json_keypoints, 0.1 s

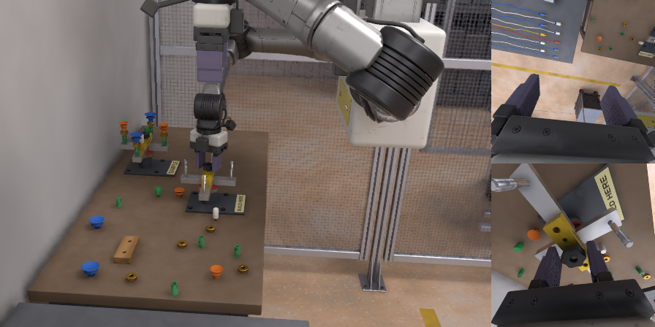R 439 -86 977, 0 0 -100, -92 39 0, 41. L 380 440 1387, 0 0 -100, 0 -100 0, 94. Base. Camera 299 1301 1592, 2 -92 -40, -100 -4 4
{"right": {"points": [439.6, -86.5, 1097.3, 467.3, -98.2, 977.2, 411.2, -74.5, 977.4]}, "left": {"points": [380.1, 439.6, 1506.7, 380.2, 382.7, 1386.6, 380.2, 496.7, 1386.7]}, "base": [0.0, 0.0, 0.000]}

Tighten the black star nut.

{"right": {"points": [439.5, -86.4, 1097.5, 448.9, -89.9, 977.5, 429.4, -82.6, 977.6]}, "left": {"points": [380.1, 439.6, 1506.8, 380.2, 382.7, 1386.8, 380.1, 496.7, 1386.8]}}
